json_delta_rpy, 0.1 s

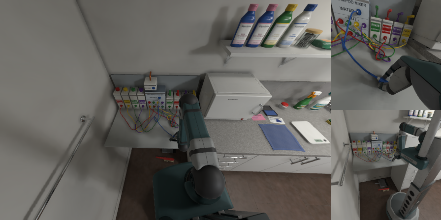R 470 1 865, 33 38 -86, 79 -61 3, 4, tips 16 33 124, 16 60 125, 6 43 73. Base. Head -10 49. Camera 16 160 1790, 64 -11 -76, -17 -99 0

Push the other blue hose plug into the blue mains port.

{"arm": {"rotation": {"roll": -0.2, "pitch": 0.1, "yaw": 0.3}, "grip": 0.00, "thumb": {"thumb_x": 0.1, "thumb_y": 1.2, "thumb_z": -0.2}}}
